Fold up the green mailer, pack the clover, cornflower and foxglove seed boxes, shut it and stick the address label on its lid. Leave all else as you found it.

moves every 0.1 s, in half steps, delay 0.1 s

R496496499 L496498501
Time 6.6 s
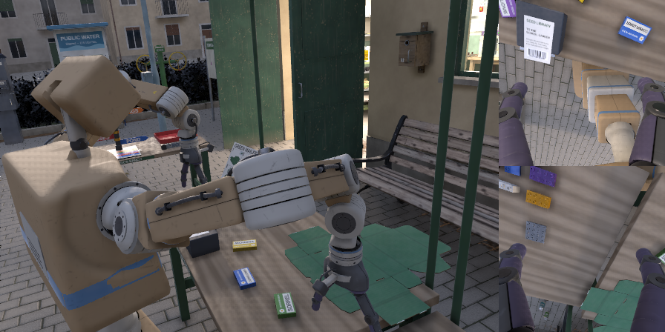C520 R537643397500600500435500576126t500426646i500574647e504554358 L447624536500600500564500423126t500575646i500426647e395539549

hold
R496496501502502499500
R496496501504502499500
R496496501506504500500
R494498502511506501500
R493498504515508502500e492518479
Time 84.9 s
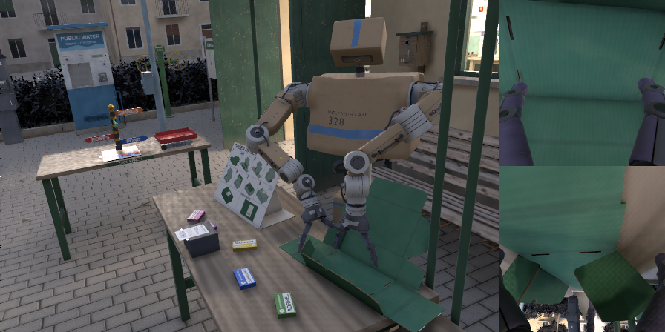C520 R554691545522581446593500538126t500407634i500591636e502606616 L572679510499600499436500576126t500575646i500426647e617579527

R440514525488466495500 L503566489
R463508516493478496500 L501548498
R487502506498492499500 L503532503e489544528
R500498500 L501518512
R502500499500500500500 L496518524
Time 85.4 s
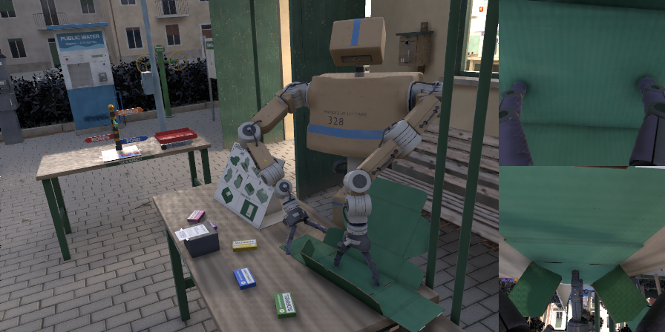C520 R543694550536577447583500556126t500399627i500602629e494604624 L572693506498600498436500576126t500575646i500425646e614592533

L492518533500500500500i500502501
R500498500 L490516540i500505502
L493514541i500509503
L493514543t500500501i500510504
L493514543i500511504
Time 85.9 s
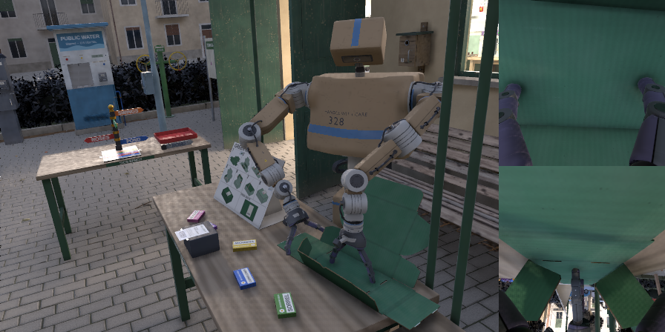C520 R543694550536577447583500556126t500399627i500602629e494605624 L569694512496600498435498576126t500575645i500420644e614592533

L495514541t500499501i500512505
Li500513505
L503514520t500498501i500514506
Li500515506
Li500516506
Li500517506
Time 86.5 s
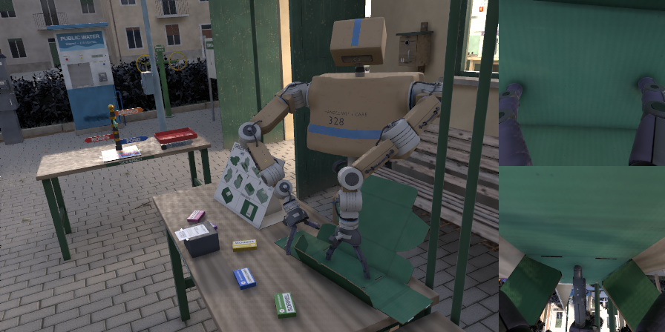C520 R543694550536577447583500556126t500399627i500602629e494605624 L567694516496600498435499576126t500576646i500421644e613592534

Lt500497501i500518507
R506498492 Li500519507
R515498477 Li500520507
R522500467 Lt500496501i500521507
R524500465 Li500522507
R524500465 Li500523507
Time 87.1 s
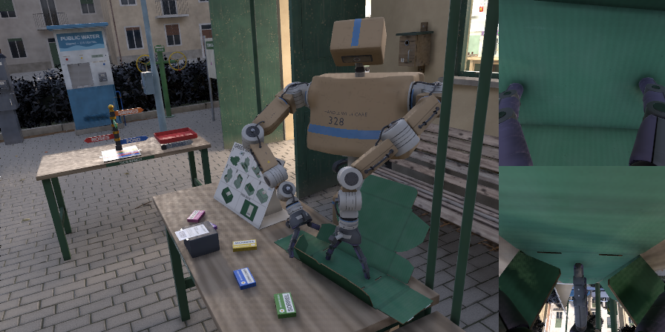C520 R546694546536577447583500556126t500399627i500602629e497605621 L567694516496600498435499576126t500576645i500422645e613592534

R524500465 Lt500495502i500523507
R521500471 Li500524507
Lt500493503i500524507
Ri500498502 L506516513i500524507
hold
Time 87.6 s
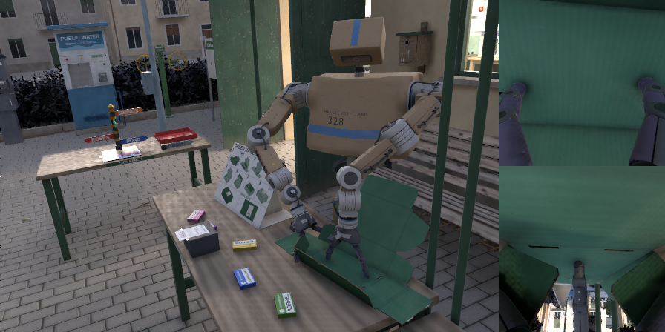C520 R549696540537577448582500558126t500399626i500604627e503607616 L567694516497600497435500576126t500575645i500424646e612592534

Ri500497503 Li500524507
Lt500494503
Rt500499500i500495504 Li500524507
R511492487t500512511i500483512
Rt500512510 L505518511503500497500
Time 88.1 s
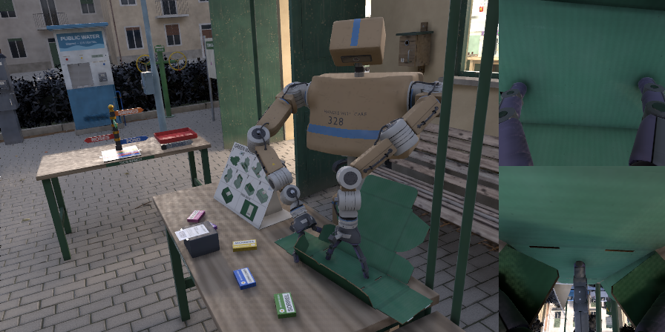C520 R549696540537577447582500557126t500398626i500606626e503607616 L567693516497600497435500576126t500575646i500425646e612592534

R510490485i500498501 L505518511505500495500i500524506
R513492486t500500499i500497503 Lt500494502
R515492486t500503501i500491507 L506520513503502495500
R515492486t500506503i500484511 L506518513503502495500i500524506
R513488486i500484511 L506520513503500495500
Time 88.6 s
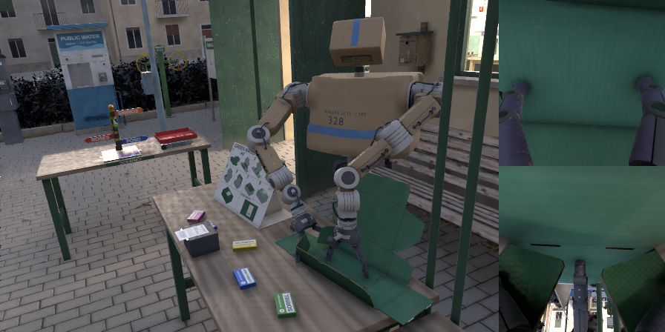C520 R550695539536577447582500557126t500403630i500601630e503607615 L567693516500600500435500576126t500574646i500426647e610593538

R512488484t500509506i500482512 L506520515502500493500
R514488482i500483510 L506518515503500495500
R514486482 Lt500495502
R514488484t500507505i500484509 L506520515t500497501i500522506
R514488484t500507504i500485508 L507520517
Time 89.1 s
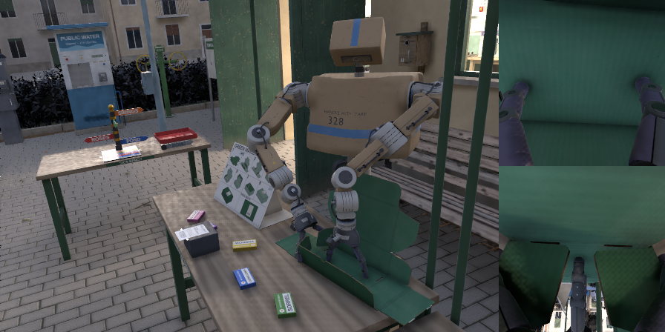C520 R550694539537577447582500557126t500408633i500592635e503606615 L567693516502600502435500576126t500572647i500427647e607596542

R514486484 Lt500498501
R514486482 Li500522506
Lt500499500
R514488484 Lt500499500i500521506
Lt500500499
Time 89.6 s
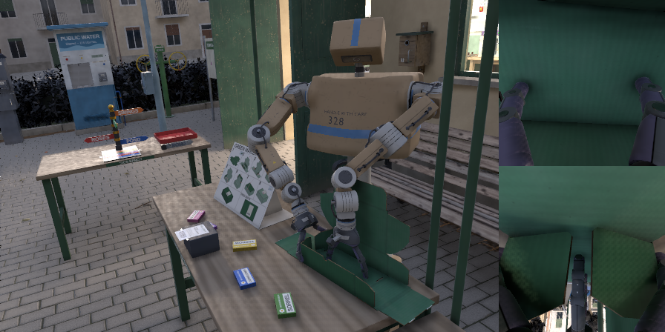C520 R550693539536577447583500556126t500411635i500587638e503606615 L567693516502600501435500576126t500572647i500427647e607596543

Lt500501500
hold
L509504516t500490500i500517500
L509474516t500488500i500512500
Rt500509506i500485506 L508436512i500510499
Rt500510506 L503400503t500493500i500508499
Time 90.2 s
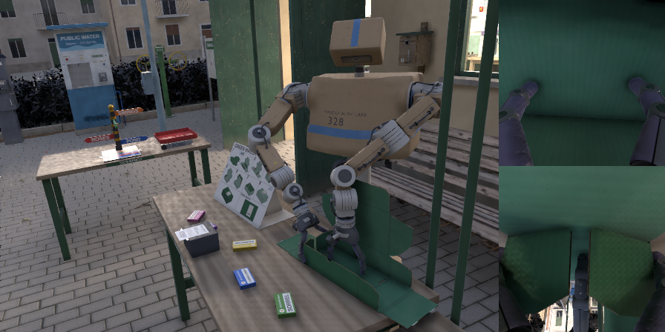C520 R551693536537576447583500556126t500412635i500584640e504606614 L567690517502600502435500576106t500562647i500440648e608593540

Rt500510506 L501384504t500495499i500502499e513426465
Rt500510506 L503384503t500495500i500504500
L502408501t500500501i500501500
L505454503501500498500t500499501i500511500
L505488503t500499500i500503500
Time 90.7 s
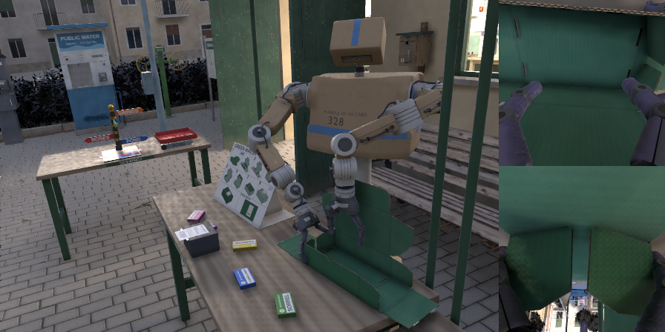C520 R552692536536577447583501556126t500414638i500582640e504605614 L567665517502600501435501576096t500557647i500444647e613574530

Li500500499
Lt500494499i500506500
Lt500498499i500499500
hold
L507498502t500502500i500496500
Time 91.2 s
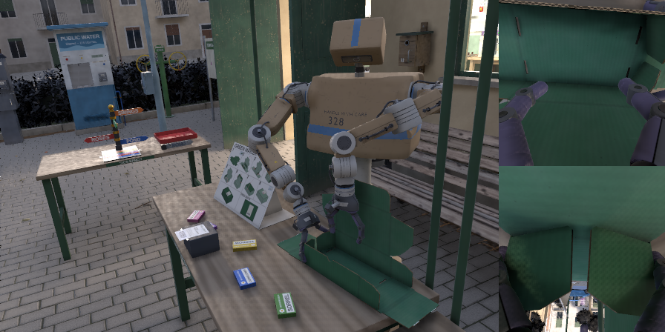C520 R551692536536577447583501556126t500414638i500582640e504605614 L567665517503600502435501576085t500552646i500450647e613573530

L509498502
hold
Rt500508504i500488505
hold
hold
Re506486486
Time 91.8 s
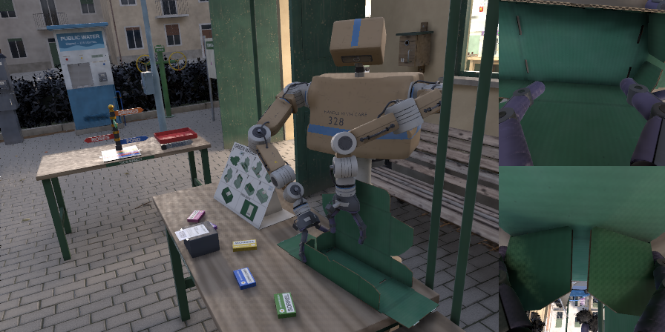C520 R551692536536577447583501556126t500414638i500582640e504605614 L568665517503600502435501576090t500554646i500447647e613573530

Re508472475
Re512466470
Re515468471
Re519470470
Re521470471
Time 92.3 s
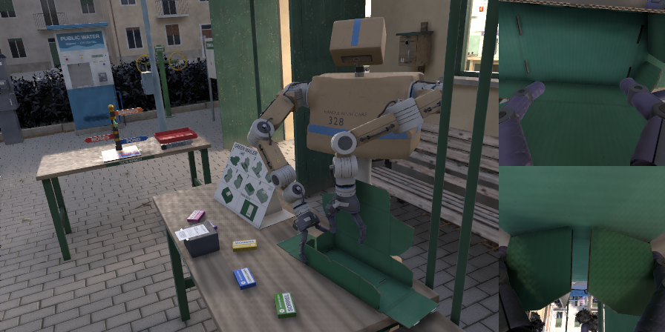C520 R552692536536577447583501556126t500414638i500582640e506599609 L568665517503600502435501576090t500554646i500447647e613573530

Re526474472 L503496503
hold
Ri500487506
hold
hold
R503498503500502500500 L503498503500504500500
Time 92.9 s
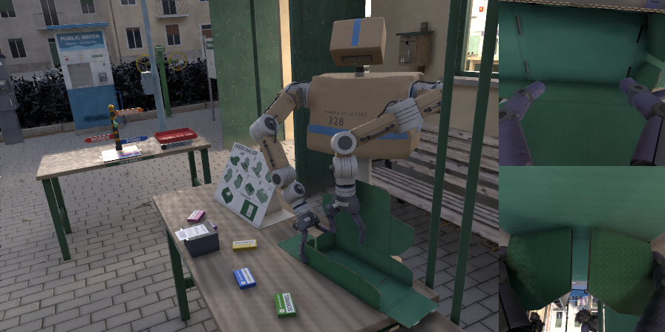C520 R552692537536577447583501556126t500414638i500582640e510593604 L567665517503600502435501576090t500554646i500447647e613573530

R504498507500506500500 L502498506500508500500
R506498515499512498500e490508509 L500498508500512500500
R510498522499518498500e484516517 L499496513500518500500
R514498527502524499500e483522521 L496496516500522500500
R518498528502528499500e489528520 L494496516500526500500
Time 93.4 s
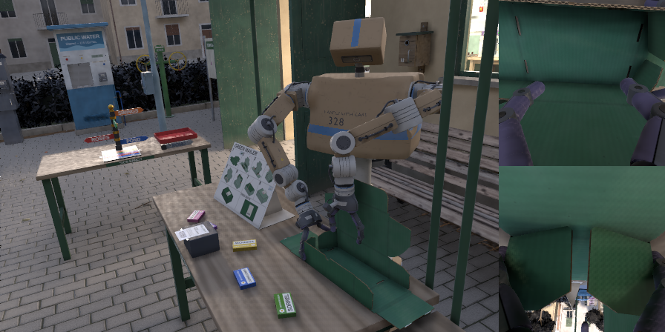C520 R553692539531576443588500548126t500414638i500582640e507594606 L567665518504600502444501583090t500554646i500447647e613573530

R519500530500532500500e491534521 L494498516500532500500
R521498530500534500500e498540521 L495498518500534500500
R522498529499536498500e504544522 L495498518501534502500
R524498527499536498500e514540513 L495496518501534502500
R523498525500532500500 L494498516500532500500
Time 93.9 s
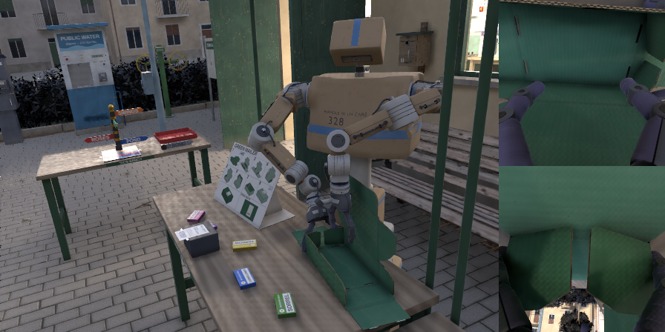C520 R557692547513577437598500520126t500414638i500582640e506603611 L564665522503600501470500595090t500554646i500447647e611571532

R522498519500530500500 L494498516500530500500
R519498516500526500500 L495496514498526501500
R516498512499522498500 L497496511498520501500
R511498509499516498500 L498498509500514500500
R506498507500510500500 L500498506500510500500
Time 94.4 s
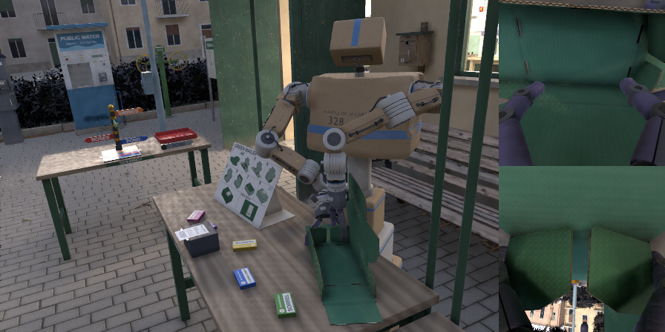C520 R561692550499577436600500498126t500414638i500582640e511611612 L563665525504600499492501600090t500554646i500447647e609570535

R505498503
hold
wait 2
B500500499
R504498501 B500501498
R504500501500498500500 B500501496
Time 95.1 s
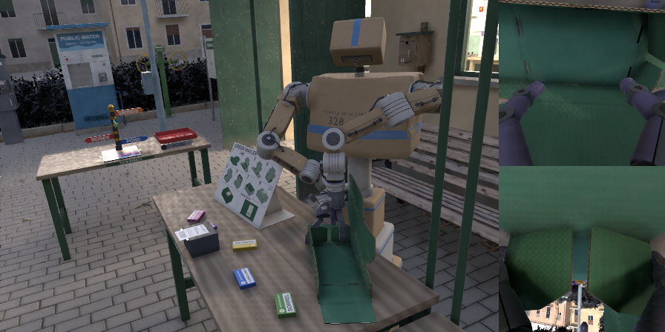C520 R562692551496577436600501494126t500414638i500582640e512613613 L562665526504600499497501600090t500554646i500447647e608570535

R506498498 B500501495
R506498498499498498500 B500501494
R506498498499498498500 B500502493
R506498498500496500500 B500503492
R506498498500496500500 B500503491
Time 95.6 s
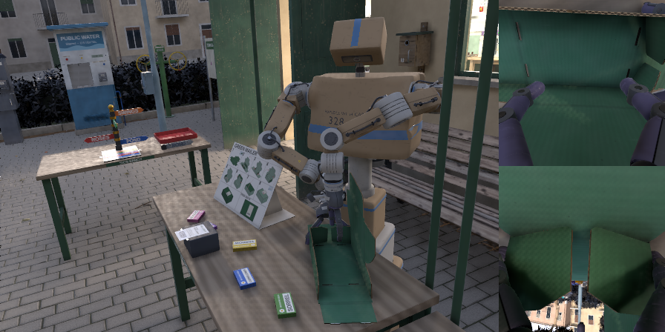C520 R562692551496577436600500493126t500414638i500582640e513612614 L561665526504600499498501600090t500554646i500447647e607570535

R508498498500496500500 B500503489
R507498496500496500500 B500503488
R509498495500494500500 B500503487
R509498495499494498500 B500503487
R510498497499494498500 B500504485
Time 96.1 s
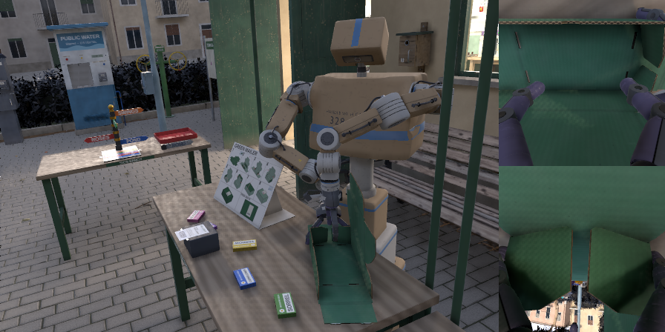C520 R562692551496577436600501494126t500414638i500582640e514612616 L558665527504600499502501600090t500554646i500447647e605570534

R512498497500494500500 B500504484
R513498494500494500500 B500505483
R513498494499494498500 B500505483
R513498494500492500500 B500505481
R513498494500492500500 B500505480
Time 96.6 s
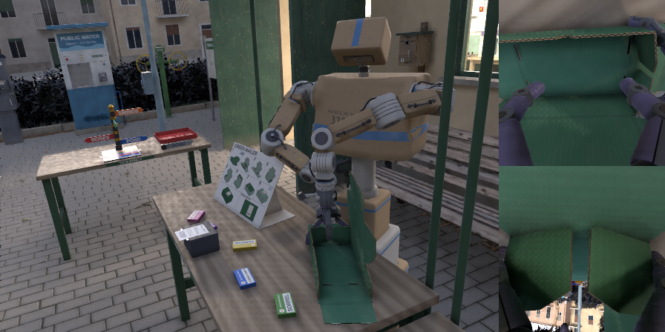C520 R562692551496577436600500494126t500414638i500582640e517611619 L554665529503600498509501600090t500554646i500447647e601570533

R513498494500492500500 B500505480
R513498494500492500500t500507504i500486506 B500505480
R515498494499490498500 B500506478
R515498494500490500500 B500506477
R515498494500490500500 B500506478
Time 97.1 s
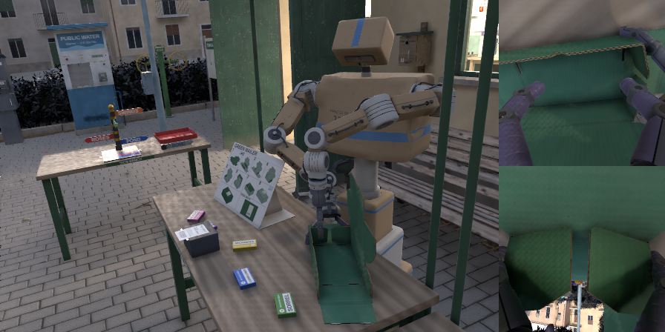C520 R562692551496577436600500494126t500413637i500581641e520610622 L549665532503600498517501599090t500554646i500447647e596570532

R514498492500490500500 B500506477
R516498491500490500500 B500506476
R517496493500490500500 B500506476
R517498493500490500500e505492488 B500507475
R516498491500490500500e507492488 B500507475
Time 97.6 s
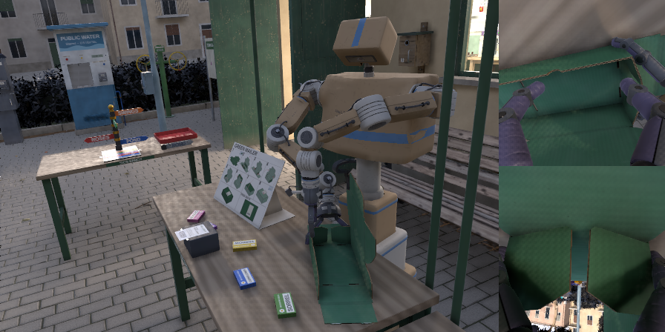C520 R562692551496577436600500494126t500413637i500581641e523609626 L544665535503600498524501597090t500554646i500447647e590570532

R518498491500490500500e506494490 B500507475
R518498491500490500500 B500507474
R519498493500490500500 B500507474
R517498493500490500500t500509504i500488504 B500506474
R517498493500490500500 B500507474
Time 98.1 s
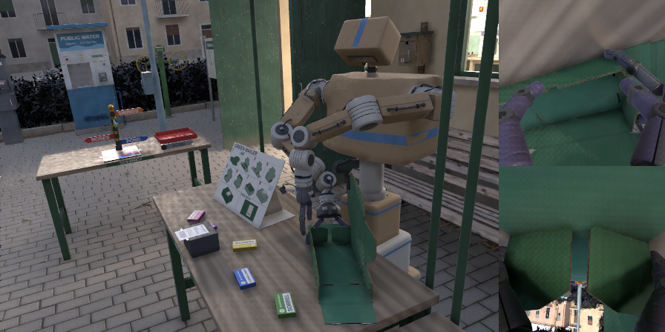C520 R562692551496577436600500494126t500413637i500581641e528608629 L538665540503600498534501594090t500554646i500447647e585570532

R517498493500490500500 B500507474
R518496491500490500500 B500507474
R518496491500490500500 B500506474
R517498493500490500500 B500506475
R517498493500490500500 B501507475
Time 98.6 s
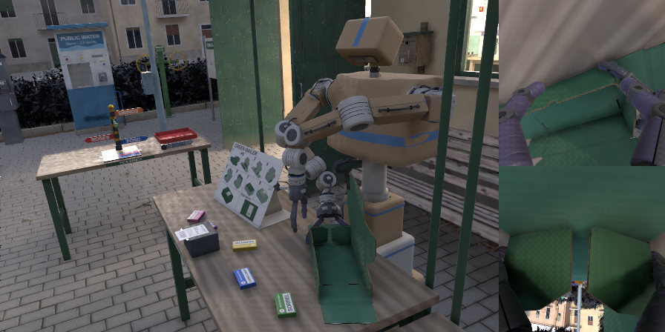C520 R562692551496577436600500494126t500414637i500581640e533607632 L533665545503600497543501590090t500554646i500447647e578570532

R517498493500490500500 B501507475
R516498491500490500500 B500507476
R515498494500490500500 B500506475
R517498493499490498500 B500506476
R517498493499490498500 B500506476
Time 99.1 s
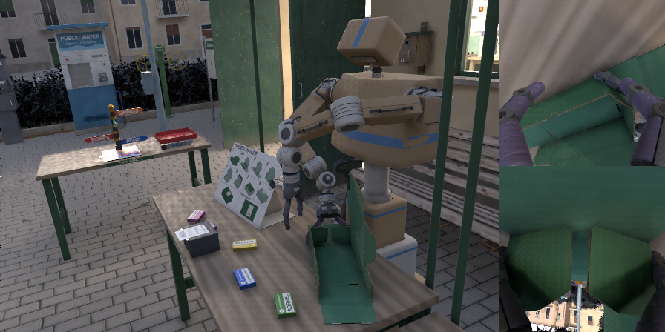C520 R562692551496577436600501494126t500414637i500582640e537607635 L529665550502600497550501587090t500554646i500447647e572570533

R515498494500492500500 B500506478
R515498494500492500500 B500506478
R515498494500492500500 B500506479
R515498494500492500500 B500505479
R515498494500492500500 B500505480
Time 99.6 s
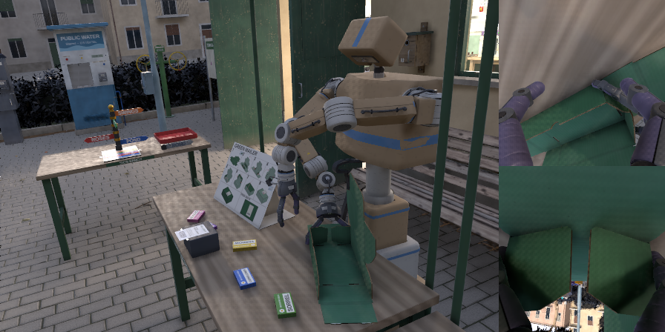C520 R562692551496577436600501494126t500413637i500582640e542607637 L525665555502600497558501582090t500554646i500447647e567570535

R513498494500492500500 B500505481
R511498495500492500500 B500505482
R511496495500494500500 B500505483
R511496495500494500500 B500504484
R511498495500494500500 B500504485
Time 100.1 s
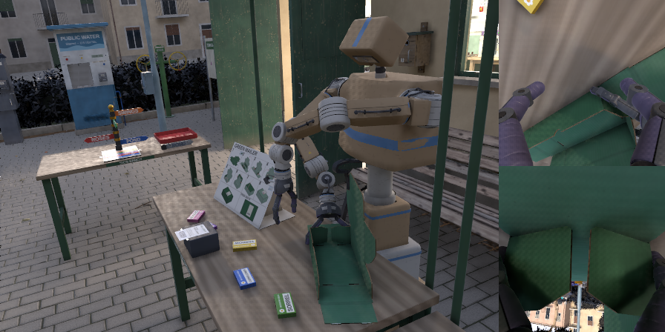C520 R562692551496577436600500494126t500413637i500582640e545606638 L522665560502600497563501578090t500554646i500447647e563570536

R509498495500494500500i500487506 B500504486
R510498497500494500500 B500504486
R509498495 B500503487
R510498497500496500500e502494493 B500503489
R508498498500496500500 B500502491
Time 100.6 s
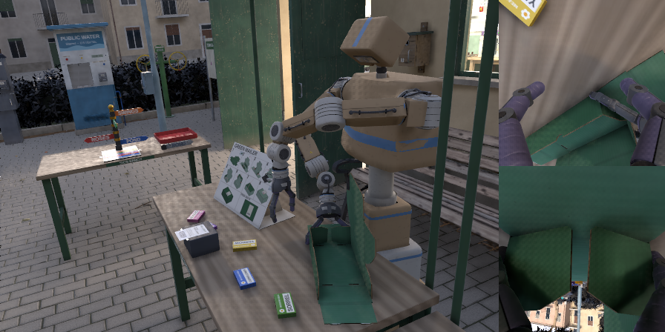C520 R562692551496577436600500494126t500413637i500582640e548606639 L520665563502600497567501574090t500554646i500447647e560570538

R506498498500496500500 B500502491
R506498498 B500502492
R506498498500498500500 B500502493
R506498498500498500500 B500501495
B500501496
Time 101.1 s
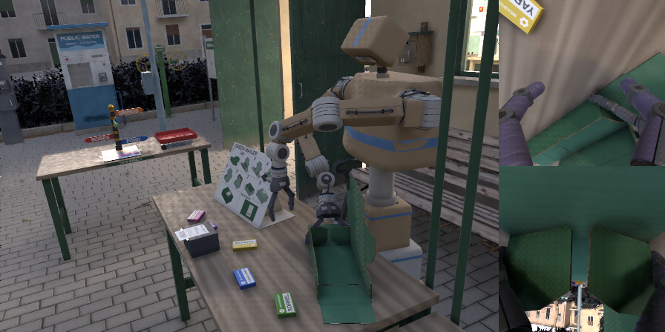C520 R562692551496577436600500494126t500413637i500582640e550605639 L519665565502600497569501572090t500554646i500447647e558570539

B500501497
hold
R502498499
hold
hold
hold
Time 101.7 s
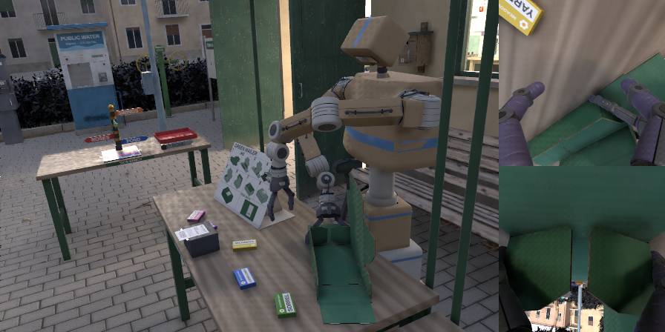C520 R562692551496577436600500494126t500413637i500582640e550605639 L519665565502600497570501572090t500554646i500447647e558570539

R502496501 L504500501
Re494502502 L504508501e500508506
Re490506503 L502518501e500514506
Re486512504 L502526499e500522506
Re485512504 L502528499e499528504
Re485514504 L504532501e499532504
